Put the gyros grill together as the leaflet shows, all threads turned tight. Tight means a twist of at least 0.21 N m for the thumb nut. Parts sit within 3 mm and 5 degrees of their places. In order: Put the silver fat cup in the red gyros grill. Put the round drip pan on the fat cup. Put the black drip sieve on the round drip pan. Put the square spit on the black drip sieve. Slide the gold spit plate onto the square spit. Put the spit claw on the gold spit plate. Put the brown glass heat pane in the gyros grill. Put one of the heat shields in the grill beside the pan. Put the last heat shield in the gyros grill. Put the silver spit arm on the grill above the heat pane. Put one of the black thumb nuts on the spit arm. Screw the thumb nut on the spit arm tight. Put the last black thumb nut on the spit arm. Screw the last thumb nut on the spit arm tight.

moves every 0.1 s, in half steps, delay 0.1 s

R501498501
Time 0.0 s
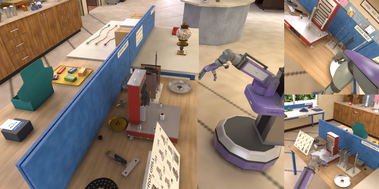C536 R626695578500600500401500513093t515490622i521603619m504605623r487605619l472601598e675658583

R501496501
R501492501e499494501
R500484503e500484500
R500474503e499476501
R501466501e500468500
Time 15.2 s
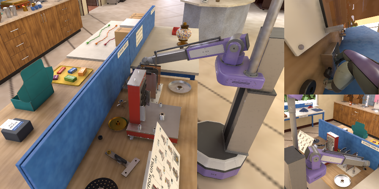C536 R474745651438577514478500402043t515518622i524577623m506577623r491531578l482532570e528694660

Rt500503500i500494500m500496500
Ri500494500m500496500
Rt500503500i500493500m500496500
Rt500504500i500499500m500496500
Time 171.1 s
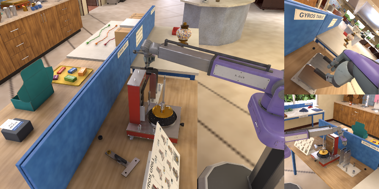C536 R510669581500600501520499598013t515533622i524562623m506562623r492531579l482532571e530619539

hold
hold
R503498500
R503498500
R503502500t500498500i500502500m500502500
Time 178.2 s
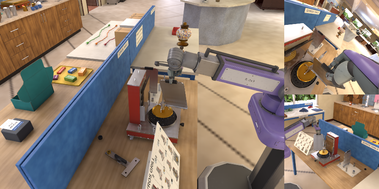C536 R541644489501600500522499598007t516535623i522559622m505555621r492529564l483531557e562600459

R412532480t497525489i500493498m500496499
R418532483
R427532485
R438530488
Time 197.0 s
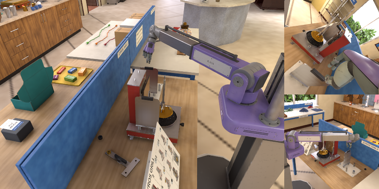C536 R514667600484599504479500402023t515528622i524566623m506567623r492531578l482532571e539618606

R506506500t500501500m500499500
R507516501
R506524500
R504522499
R501514499
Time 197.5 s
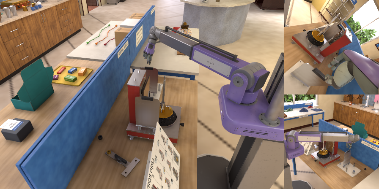C536 R514670601484599504479500402022t516529622i524566623m506566623r492531578l482532571e540620606

hold
R501500499
hold
R501498499
R500510500
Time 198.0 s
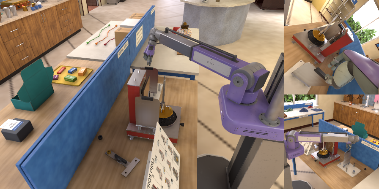C536 R515672600484599504479500402022t516529622i524566623m506566623r492531578l482532571e540622606

R497532503500502500500
R499546504
R500548503
R501534499500500503500
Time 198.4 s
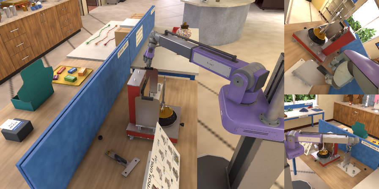C536 R514679601484599504478500402022t516529622i524566623m506566623r492531578l482532571e539627607

R501516499
R501504499
hold
hold
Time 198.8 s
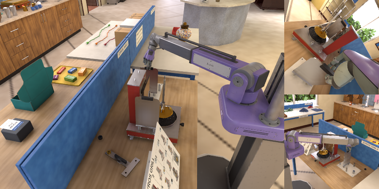C536 R514682601483598504478500402022t516529622i524566623m506566623r492531578l482532571e540631607

R501500499t499502500i500496499m500498500
R501502499t499505500i500492499m500495500
Ri500494499m500495500
Rt500505500m500495500
Rt500504500i500497500m500495500
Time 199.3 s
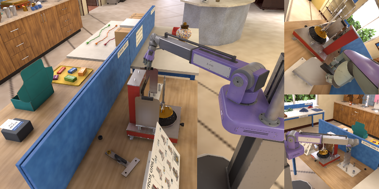C536 R514683601483598504478500402013t515533622i524560622m506562623r492531578l482532571e540632607

Rt500504500i500495499m500495500
Rt500499500i500498500m500499500
Rt501510496i499497499m500496498r500500498l501500499
Rt503519492i498493498m499492496r500499496l501499496
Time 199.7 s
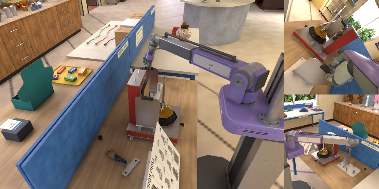C536 R514683601483598504478500402010t515533623i524558622m506559623r492531578l482532571e540632607

Rt503526488i498489497m499489494l502499496
R501498499t503524489r500499496l502499496
Ri498488496m499488494r500499496l502500496
Rr500499496l501500496
Rr500499496l501499496
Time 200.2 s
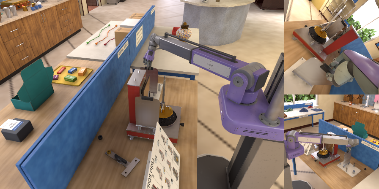C536 R514683601483598504478500402006t515536622i524558622m506558623r492530573l483531564e540632607

Rr500499496l501499496
R501490499r500499496l501500496
R501478499r500499496
R501460499r500499496
R501442499r500500496l500500498
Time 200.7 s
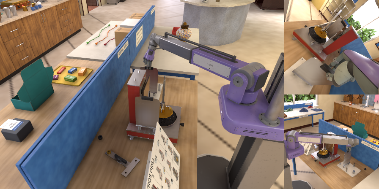C536 R514682601483598504478500402006t515536622i524558622m505558623r492529568l484531559e540631607

R501442496
R501462493
R504484487r500500497
R506490483
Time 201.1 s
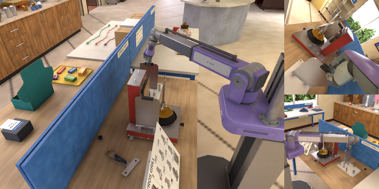C536 R514673601483598504478500402006t515536622i524558622m505558623r492529565l483531557e540623606

R507486473
R509482460
R510480448
R515476438
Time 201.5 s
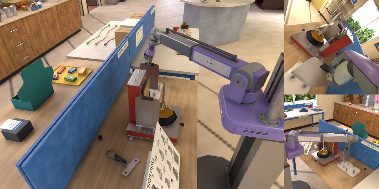C536 R515671596483598504478500402006t515536622i524558622m505558623r492528564l483531556e541621602

R515472429
R516470419
R518468412
R519466408
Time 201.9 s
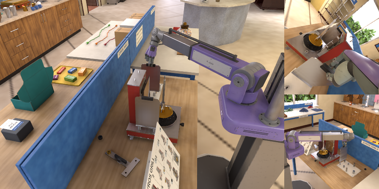C536 R517667583483598504478500402006t515536622i524558622m505558623r492528564l483531556e544618589

R519466408
R519468411
R517472418
R516478422
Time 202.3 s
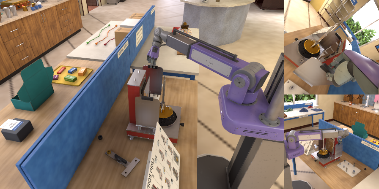C536 R520661565483598504478500402006t515536622i524558622m505558623r492528564l483531556e548613572

R513482434
R512488444
R510494456
R507498468
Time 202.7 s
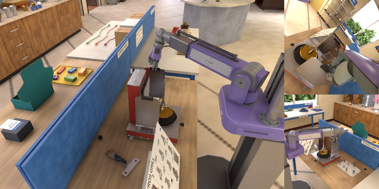C536 R523658551483598504478500402006t515536622i524558622m505558623r492528564l483531556e552610559

R506500477
R504502484
R503502492
R503502497
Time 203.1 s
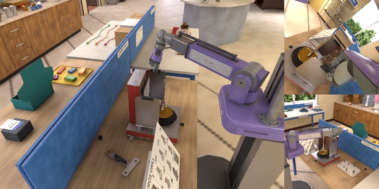C536 R524658546483598504478500402006t515536622i524558622m505558623r492528564l483531556e553611554

hold
Rt502523489
hold
hold
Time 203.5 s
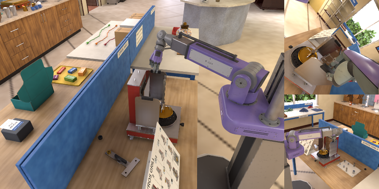C536 R524659545483598504478500402006t515536622i524558622m505558623r492528564l483531556e553612554

hold
hold
hold
R501502499
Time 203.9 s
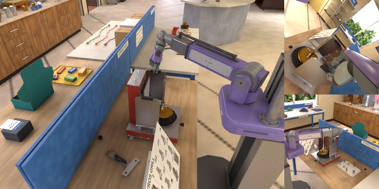C536 R524659545483598504478500402006t514536622i524558622m505558623r492528564l483531556e553612554

R501506499
R501508499
R501506499
R503506500
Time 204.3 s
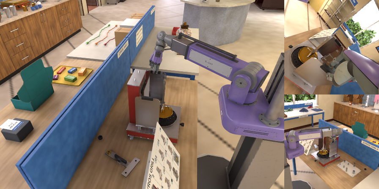C536 R524661545483598504478500402006t514536622i524558622m505558623r492528564l483531556e553613554

R503506500
R503508500
R501506499
R501504499
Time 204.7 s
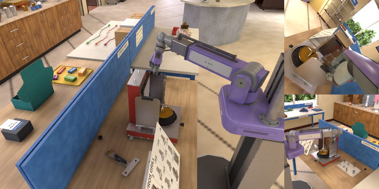C536 R524663545483598504478500402006t514536622i524558622m505558623r492528564l483531556e553615554

hold
hold
hold
R500504500501500499500
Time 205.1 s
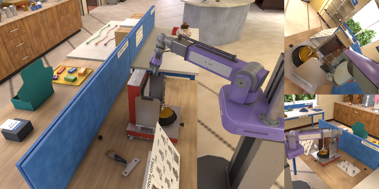C536 R524664545483598504478500402006t514536622i524558622m505558623r492528564l483531556e553616554

R500514500
R500518500
R500514500499500499500
R501508499
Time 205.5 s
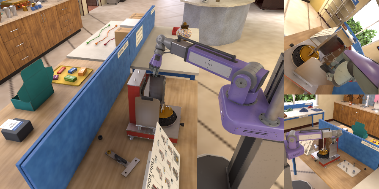C536 R524667545484599504478500402006t514536622i524558622m505558623r492528564l483531556e553618554

R503500500500500500500
R503498500
hold
hold
R501504499t501512496i499494498m500494497r500500499
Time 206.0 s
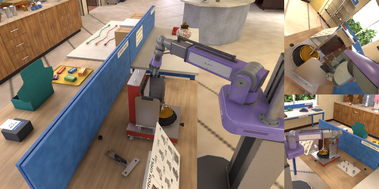C536 R524667545484599504478500402006t514536622i524558622m505558623r492528564l483531556e552619554

R501506499t501500500i500501500m500499500r500499500
Rt500499500m500501500r499500500
Rm500501500r500500499
Rt500500499i500501501m500501500r500501500
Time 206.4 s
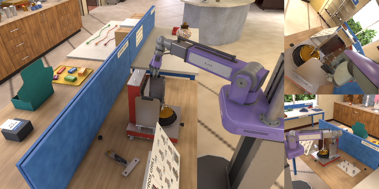C536 R524668545484599504478500402010t514534622i524559622m505559623r492528565l483531556e552619554

Rm500501500
Rt500495500i500505501m500505500l500500501
Rt501493500i500506500m500507500r500500504l499500505
Rt501495500i500505500m501506500r500499506l500499507
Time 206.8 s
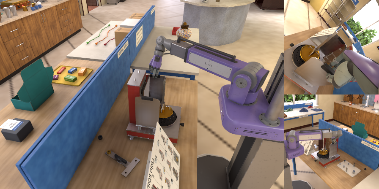C536 R524668545484599504478500402015t514532622i524562623m505562623r492529565l483531557e552619554

R501498501t501498500i500503500r499502509l500501509
R501482501r499502507l500501505
R501456501r499501504l500501503
R506440517500504500500r500501503l500501502
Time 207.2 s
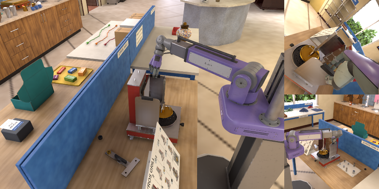C536 R524666545484599504478500402023t515528622i524566623m506567623r492530574l482531565e552619554

R511446545500510500500r500501503l500501505
R512464572500520500500
R508482585500528503500l500501504
R494492574500534503500
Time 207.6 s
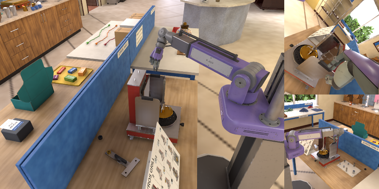C536 R525657555484599505469500405023t515528622i524566623m506567623r492531578l482532569e555610560

R476494544501538501500
R459492512503540500500
R451490493503540503500
R448490484503540503500
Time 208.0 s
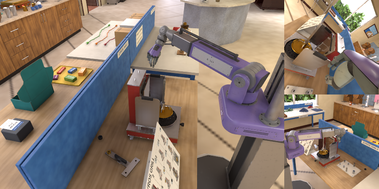C536 R520656563485598510446500416023t515528622i524566623m506567623r492531578l482532570e556609566

R445490478503540503500
R445490478503542503500
R442488478503542503500
R444488480503540503500
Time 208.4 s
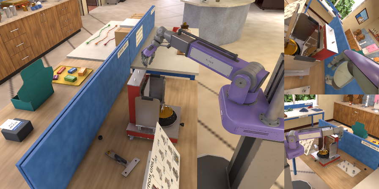C536 R509654560488598515424501435023t515528622i524566623m506567623r492531578l482532570e552608558

R444488480503540503500
R445490478503540503500
R444490477503542503500
R444490480503540503500
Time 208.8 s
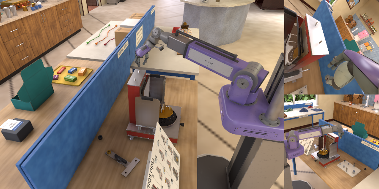C536 R498652557492598519409501458023t515528622i524566623m506567623r492531578l482532570e546606548

R444488480503540503500
R445488478503540503500
R445490476503542503500
R448490470501540501500
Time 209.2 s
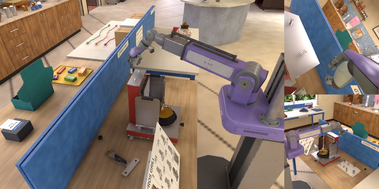C536 R487650553497597522401500485023t515528622i524566623m506567623r492531578l482532570e537605538

R452492463503540500500
R458492454503540500500
R465494445503540500500
R471496431503540500500
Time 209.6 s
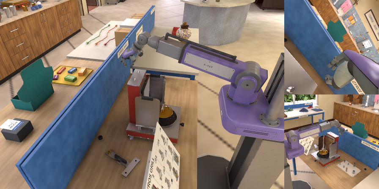C536 R477649546504597524401501513023t515528622i524566623m506567623r492531578l482532570e527604526

R476500419503540500500
R481500409503540500500
R484500407501542499500
R484500407501542499500
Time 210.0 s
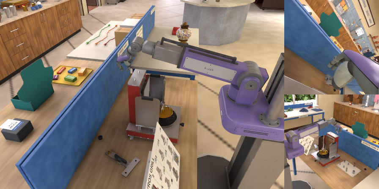C536 R473649530511597524408500540023t515528622i524566623m506567623r492531578l482532570e519604506

R482500408501540499500
R484500409501540499500
R482500408500540500500
R482502408500540500500
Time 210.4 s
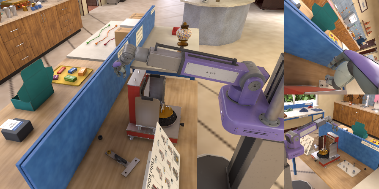C536 R469649511518596521423500564023t515528622i524566623m506567623r492531578l482532570e510604486

R484502409501540499500
R484500409501540499500
R485500414500540497500
R486500426500534497500
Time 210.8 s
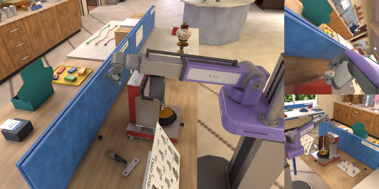C536 R465650492523596516443499582023t515528622i524566623m506567623r492531578l482532570e499604467

R492500446500524497500
R496498470500514500500
R500498489
hold
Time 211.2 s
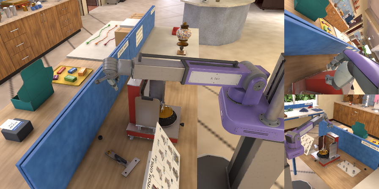C536 R463650482526596513457499590023t515528622i524566623m506567623r492531578l482532570e491604455

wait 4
R504496504
hold
hold
R503498503
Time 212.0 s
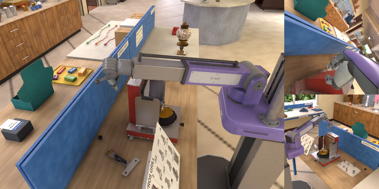C536 R464650482526596513457500590023t515528622i524566623m506567623r492531578l482532570e491604455

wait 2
B501503500
B504513500
B509528500
B513542499
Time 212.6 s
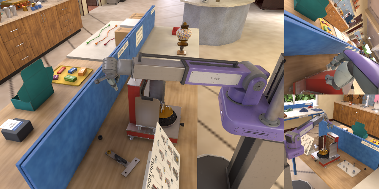C536 R463650482526596512457500590023t515528622i524566623m506567623r492531578l482532570e490604454

B517552499
B518556499
B518555500
B515549500
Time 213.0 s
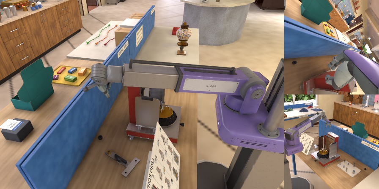C536 R452650464526596513457500590023t515528622i524566623m506567623r492531578l482532570e480604436

B512538500
B507524500
hold
hold
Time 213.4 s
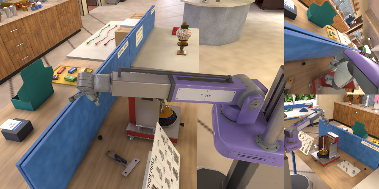C536 R444650448526596513457500590023t515528622i524566623m506567623r492531578l482532570e471604422

hold
hold
hold
hold
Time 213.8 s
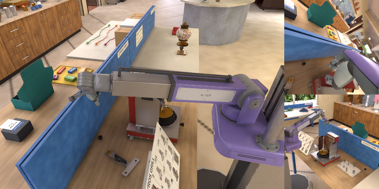C536 R444650449526596513457500590023t515528622i524566623m506567623r492531578l482532570e471604422

hold
R510516499500508500500m500499500
R517540494500516500500t500501500
R526568489499526499500
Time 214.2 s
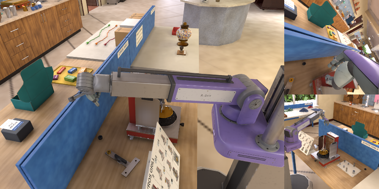C536 R444651448526596512458500591023t515528622i524566623m506567623r492531578l482532570e471605421

R533586485499532499500
R537594483500536497500
R537596483500538497500
R537598483499538499500
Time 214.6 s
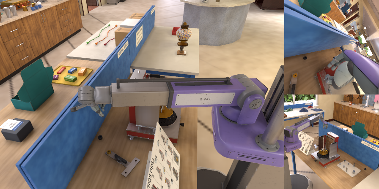C536 R450667445529596507478500597022t515529622i524566623m506566623r492531578l482532570e470619419

R537598483499538499500
R537596483499538499500
R535596485499538496500
R535596485499536496500
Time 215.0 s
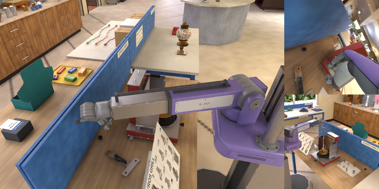C536 R457687441531595498504500600022t515529622i524566623m506566623r492531578l482532570e469636417

R535596485500538497500
R537594483499538499500
R537596483499538499500
R537596483499536499500
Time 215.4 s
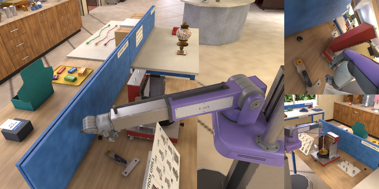C536 R464707437531595490530500595022t515529622i524566623m506566623r492531578l482532570e468653418

R535594485499536499500
R530584487499530499500
R523570492499522499500
R513552496499512499500
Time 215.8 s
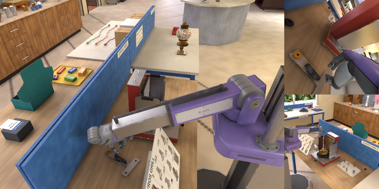C536 R470726433528594483552500586022t515529622i524566623m506566623r492531578l482532570e469670419

R506534500
R501518501
R501504501
hold
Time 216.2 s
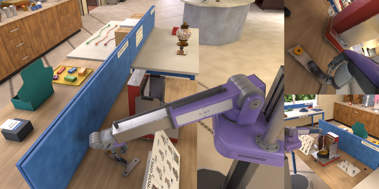C536 R472734433528594481556500583022t515529622i524566623m506566623r492531578l482532570e469678420

hold
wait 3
R500498500
hold
hold
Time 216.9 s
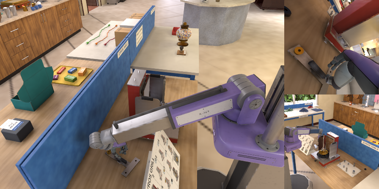C536 R472734432528594481556500583022t515529622i524566623m506566623r492531578l482532570e469678420

hold
R500520503
R499542501
R499552501
R501544501
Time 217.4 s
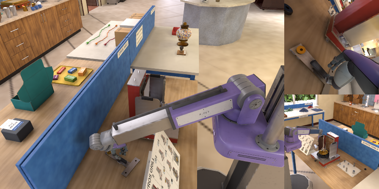C536 R471739432528594481556500583022t515529622i524566623m506566623r492531578l482532570e468681420

R503524503
hold
R501498501
hold
